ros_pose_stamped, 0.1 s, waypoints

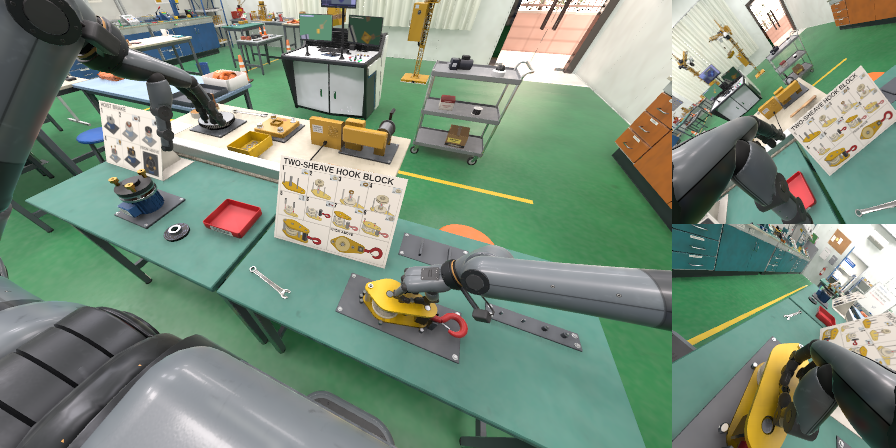R 434 -47 870, -1 0 -100, -8 100 0, 2, tips 17 32 107, 25 56 109, 6 45 63, -14 42 56. L 405 452 1246, 0 0 -100, -100 0 0, 96, tips 17 13 122, 29 -106 123, 6 -107 125, -18 -107 121. Base. Camera 123 32 1438, 63 27 -73, 40 -92 0
right_pose: {position: {x: 0.4339, y: -0.0468, z: 0.8696}, orientation: {x: 0.038, y: -0.999, z: 0.002, w: 0.005}}
right_gripper: {position: 0.0015}
right_thumb: {thumb_x: 0.0167, thumb_y: 0.0324, thumb_z: 0.1071}
right_index: {index_x: 0.0247, index_y: 0.0559, index_z: 0.1088}
right_middle: {middle_x: 0.0056, middle_y: 0.0450, middle_z: 0.0633}
right_ring: {ring_x: -0.0135, ring_y: 0.0423, ring_z: 0.0564}
left_pose: {position: {x: 0.4046, y: 0.4516, z: 1.2460}, orientation: {x: 0.707, y: -0.707, z: 0.000, w: 0.001}}
left_gripper: {position: 0.0960}
left_thumb: {thumb_x: 0.0169, thumb_y: 0.0127, thumb_z: 0.1219}
left_index: {index_x: 0.0291, index_y: -0.1060, index_z: 0.1235}
left_middle: {middle_x: 0.0056, middle_y: -0.1069, middle_z: 0.1246}
left_ring: {ring_x: -0.0180, ring_y: -0.1070, ring_z: 0.1210}
base: {forward: 0.0000, left: 0.0000, turn_left: 0.000}

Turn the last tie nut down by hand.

right_pose: {position: {x: 0.4357, y: -0.0481, z: 0.8685}, orientation: {x: -0.034, y: -0.999, z: 0.001, w: 0.003}}
right_gripper: {position: 0.0008}
right_thumb: {thumb_x: 0.0185, thumb_y: 0.0356, thumb_z: 0.1058}
right_index: {index_x: 0.0247, index_y: 0.0524, index_z: 0.1074}
right_middle: {middle_x: 0.0056, middle_y: 0.0444, middle_z: 0.0658}
right_ring: {ring_x: -0.0135, ring_y: 0.0418, ring_z: 0.0580}
left_pose: {position: {x: 0.4042, y: 0.4519, z: 1.2462}, orientation: {x: 0.707, y: -0.707, z: 0.000, w: 0.000}}
base: {forward: 0.0000, left: 0.0000, turn_left: -0.001}
